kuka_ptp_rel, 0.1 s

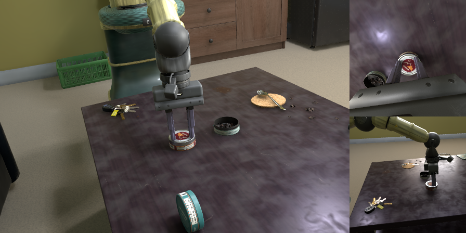R joints -2 85 -11 32 12 59 3, 763 -14 36, 8 -2 -100, -13 -99 1, 34. Torso joints 358. Camera 1437 -159 419, -88 17 -44, 24 96 -11

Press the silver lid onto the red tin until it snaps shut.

PTP_REL {A1 -0.16, A2 -1.60, A3 0.19, A4 2.74, A5 0.14, A6 -1.46, A7 -0.28}
GRIP(73.9)
